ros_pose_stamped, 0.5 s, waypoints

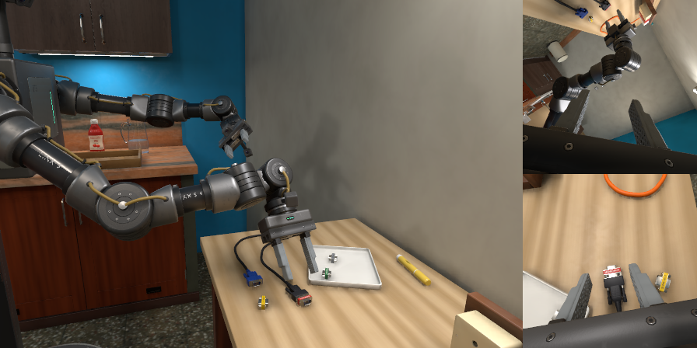R 677 -499 66, 11 -58 -81, -98 -18 0, 52. L 644 -93 256, -16 -97 -16, 65 -23 72, 55. Camera 407 -1095 440, 29 92 -25, 96 -30 0
right_pose: {position: {x: 0.6772, y: -0.4988, z: 0.0656}, orientation: {x: 0.730, y: -0.608, z: 0.238, w: 0.200}}
right_gripper: {position: 0.0517}
left_pose: {position: {x: 0.6441, y: -0.0933, z: 0.2559}, orientation: {x: 0.730, y: 0.220, z: -0.286, w: 0.580}}
left_gripper: {position: 0.0548}

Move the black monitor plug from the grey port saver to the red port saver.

right_pose: {position: {x: 0.6735, y: -0.4761, z: 0.1114}, orientation: {x: 0.730, y: -0.609, z: 0.238, w: 0.201}}
right_gripper: {position: 0.0797}
left_pose: {position: {x: 0.6440, y: -0.0929, z: 0.2561}, orientation: {x: 0.730, y: 0.220, z: -0.286, w: 0.580}}
